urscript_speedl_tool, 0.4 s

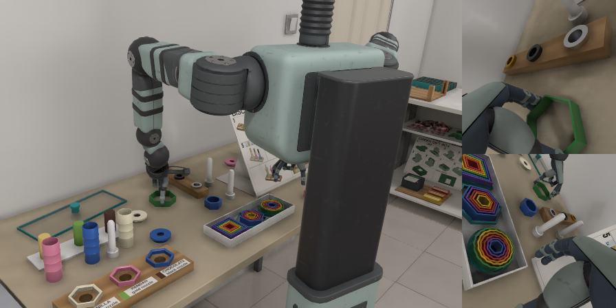R 215 588 1263, -1 100 0, -97 -1 23, 72, tips 13 -3 104, 20 81 105, 5 82 105, -9 33 55. L -180 659 1253, 1 100 0, 12 0 -99, 71, tips 13 2 105, 19 -83 106, 5 -80 105, -8 -34 50. Base. Camera 681, 2 38 93, 100 -5 0

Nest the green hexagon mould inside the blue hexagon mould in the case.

speedl(in_tool([0.000, 0.000, 0.000, 0.00, 0.00, 0.00]), a=5) # right
rq_move(26) # right
set_thumb([0.000, 0.000, 0.000]) # right
set_index([0.000, 0.000, 0.000]) # right
set_middle([0.000, 0.000, 0.000]) # right
set_ring([0.000, 0.000, 0.000]) # right
speedl(in_tool([0.077, 0.041, -0.058, 0.00, 0.00, 0.20]), a=5) # left
rq_move(77) # left
set_thumb([0.000, 0.000, 0.000]) # left
set_index([0.000, 0.000, 0.000]) # left
set_middle([0.000, 0.000, 0.000]) # left
set_ring([0.000, -0.001, -0.007]) # left
set_base([0.000, 0.000, 0.000])
